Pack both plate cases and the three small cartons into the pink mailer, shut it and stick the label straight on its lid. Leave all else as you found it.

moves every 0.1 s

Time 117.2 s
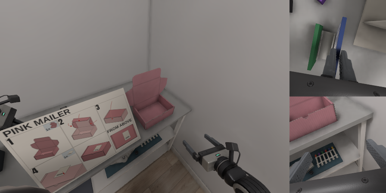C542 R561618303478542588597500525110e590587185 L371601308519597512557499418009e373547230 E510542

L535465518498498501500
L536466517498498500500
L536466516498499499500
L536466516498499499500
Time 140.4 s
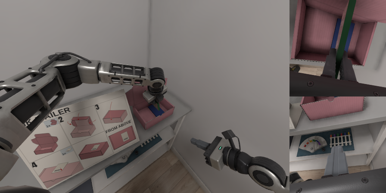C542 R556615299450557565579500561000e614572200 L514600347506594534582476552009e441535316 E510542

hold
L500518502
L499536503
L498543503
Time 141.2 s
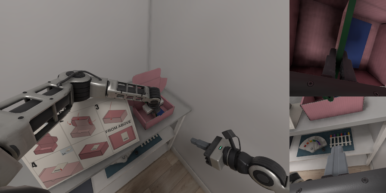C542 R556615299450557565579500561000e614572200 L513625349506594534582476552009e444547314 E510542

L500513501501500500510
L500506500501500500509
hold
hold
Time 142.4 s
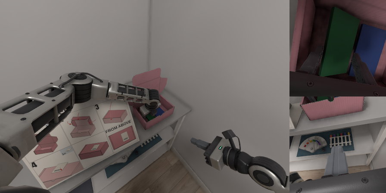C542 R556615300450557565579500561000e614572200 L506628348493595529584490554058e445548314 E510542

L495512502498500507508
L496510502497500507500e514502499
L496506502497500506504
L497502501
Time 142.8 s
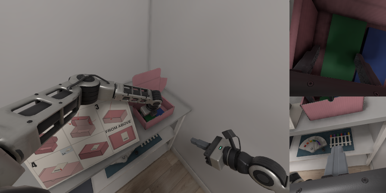C542 R556615300450557565579500561000e614572200 L504632349484595526584500554070e450550314 E510542

L498501499500500501500
hold
hold
L500478500
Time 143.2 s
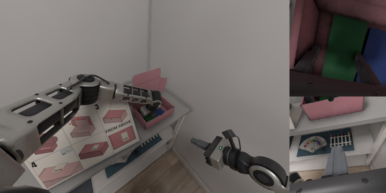C542 R556615299450557565579500561000e614572200 L504631348483595526584500554070e451550314 E510542

L499456500499501500497
L498448501497505500500e486470505
L498449502494509500500e489470504
L497449503492511500500e489472502
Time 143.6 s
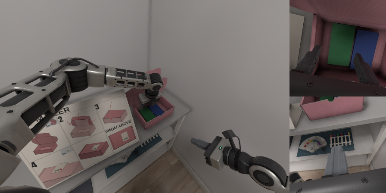C542 R556615299450557565579500561000e614572200 L503608349486597522589503545067e445538316 E510542

L495449503491511501500e490475501
L493449502492509501500e493476500
L491450501492508501500e493477499
L486450502492507502500e494475498
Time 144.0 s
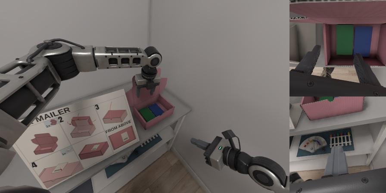C542 R556615300450557565579500561000e614572200 L499585350487599511595509531067e441527316 E510542

L482452502493506503500
L476454501494503504500
L470458500494500505500
L464464499495497505500
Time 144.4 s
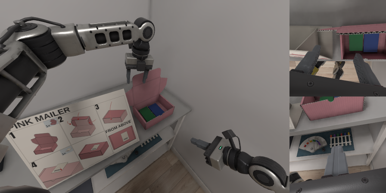C542 R556615299450557565579500561000e614572200 L488566350481598503595517527067e436518314 E510542

L458470499497494505500e478478491
L453479498499491505500e473473487
L450486497500489505500e469480485
L448495496501489504500e465492485
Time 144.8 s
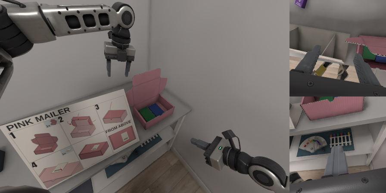C542 R556615300450557565579500561000e614572200 L466557349475597498589524539067e424508309 E510542

L448503497503488503500e463500485
L449510497505488502500
L451515497505489501500
L453519498505489499500
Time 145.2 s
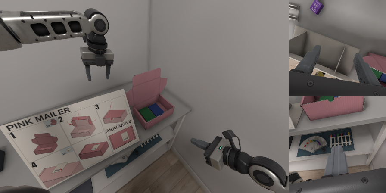C542 R556615299450557565579500561000e614572200 L447561348473596500581523554067e407511301 E510542

L454522498506490498500
L455525498507492498500
L457526499507493498500e470516475
L458528500506494497500
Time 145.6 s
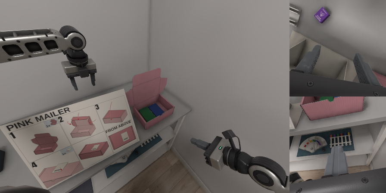C542 R556615299450557565579500561000e614572200 L426572348476597507573514567067e391518291 E510542

L459530500506495496500
L459531501506496496500
L460531501506498497500
L460532502505499497500
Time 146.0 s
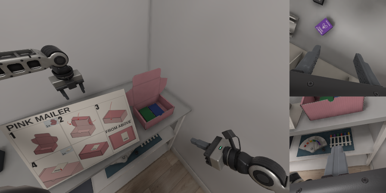C542 R556615299450557565579500561000e614572200 L406588348482597515570502572067e381526279 E510542

L460532503504500497500
L460531504503501498500
L460531505503502499500
L459531506502503499500
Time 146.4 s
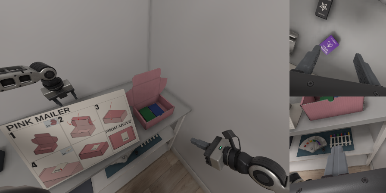C542 R556615300450557565579500561000e614572200 L388602350485597519571497570067e378531272 E510542

L459530506501504499500
L459530507500505500500
L459529508499505502500
L459529508499506502500e509506518
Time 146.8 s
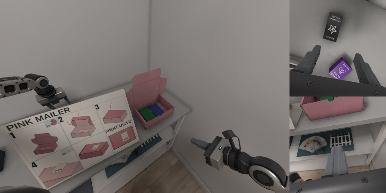C542 R556615299450557565579500561000e614572200 L369615354486597519576498565067e379534275 E510542

L462526507499506502500
L476515506
L493505502
L501499501500501500500
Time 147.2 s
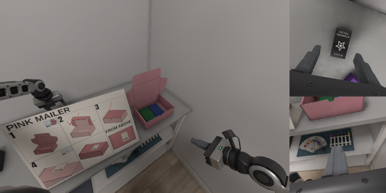C542 R556615299450557565579500561000e614572200 L361621355485597519579500561067e382537281 E510542

L501499500
hold
hold
hold
L499513506
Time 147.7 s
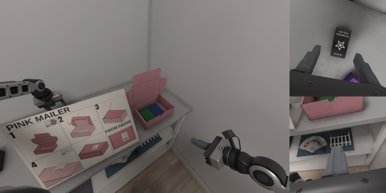C542 R556615300450557565579500561000e614572200 L361621356486597520579500561067e382537281 E510542

L497526511
L498528510
L498522506
L498516503
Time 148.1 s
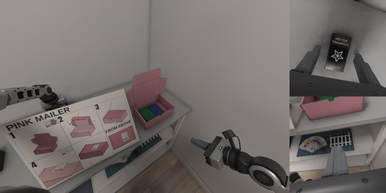C542 R556615300450557565579500561000e614572200 L360633359486597519579500561067e389544288 E510542

L498512502
hold
L500501501
hold
